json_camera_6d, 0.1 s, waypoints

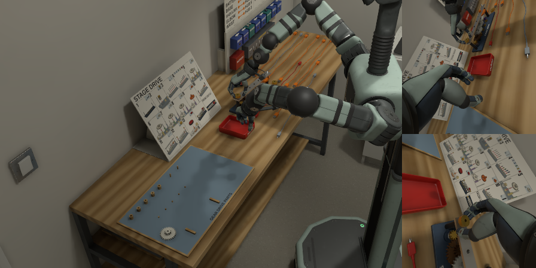R 166 -175 1994, 7 79 61, -100 5 4, 30, tips 12 18 104, 20 60 105, 5 61 106, -8 34 55. L 178 -34 1757, 6 79 61, 36 56 -75, 36, tips 13 -15 104, 20 -63 105, 6 -64 105, -9 -34 56. Base. Camera 1203, -7 -79 -62
{"right": {"position": [0.166, -0.175, 1.994], "rotation": [-0.001, 0.609, -0.793, -0.998, 0.053, 0.042], "gripper": 0.030, "thumb": [0.012, 0.018, 0.104], "index": [0.020, 0.060, 0.105], "middle": [0.005, 0.061, 0.106], "ring": [-0.008, 0.034, 0.055]}, "left": {"position": [0.178, -0.034, 1.757], "rotation": [0.932, -0.267, 0.246, 0.357, 0.556, -0.750], "gripper": 0.036, "thumb": [0.013, -0.015, 0.104], "index": [0.020, -0.063, 0.105], "middle": [0.006, -0.064, 0.105], "ring": [-0.009, -0.034, 0.056]}, "base": [0.000, 0.000, 0.000]}

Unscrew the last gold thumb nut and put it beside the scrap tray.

{"right": {"position": [0.165, -0.175, 1.995], "rotation": [-0.765, 0.432, -0.479, -0.641, -0.437, 0.631], "gripper": 0.029, "thumb": [0.012, 0.017, 0.104], "index": [0.020, 0.060, 0.105], "middle": [0.005, 0.060, 0.106], "ring": [-0.008, 0.034, 0.054]}, "left": {"position": [0.177, -0.034, 1.756], "rotation": [0.928, -0.275, 0.251, 0.366, 0.552, -0.749], "gripper": 0.036, "thumb": [0.013, -0.015, 0.104], "index": [0.020, -0.064, 0.105], "middle": [0.006, -0.063, 0.105], "ring": [-0.009, -0.034, 0.055]}, "base": [0.000, 0.000, 0.000]}
